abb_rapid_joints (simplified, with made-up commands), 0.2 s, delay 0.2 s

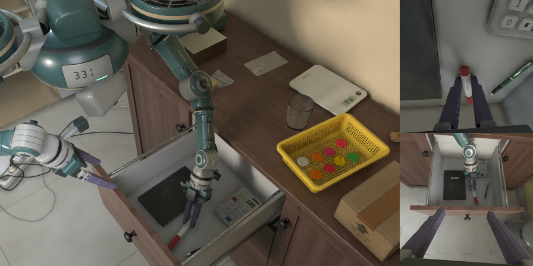R joints 70 34 -55 93 -84 90 -45, 357 -49 951, -7 53 -85, 98 17 3, 80. L joints 33 29 -70 47 93 -29 -70, 373 166 592, 29 -40 -87, 87 48 7, 17. Torso joints 503. Camera 1005 -91 1757, -61 28 -74, 42 91 0
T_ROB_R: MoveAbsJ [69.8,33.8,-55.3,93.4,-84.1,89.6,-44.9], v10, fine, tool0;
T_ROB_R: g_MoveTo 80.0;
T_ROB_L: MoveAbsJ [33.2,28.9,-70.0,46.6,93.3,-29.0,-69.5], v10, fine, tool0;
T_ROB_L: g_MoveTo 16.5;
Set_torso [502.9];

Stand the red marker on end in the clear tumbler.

T_ROB_R: MoveAbsJ [69.8,33.8,-55.3,93.4,-84.1,89.5,-44.9], v10, fine, tool0;
T_ROB_L: MoveAbsJ [34.2,32.6,-72.3,53.5,89.3,-28.8,-62.0], v150, fine, tool0;
T_ROB_L: g_MoveTo 0.4;
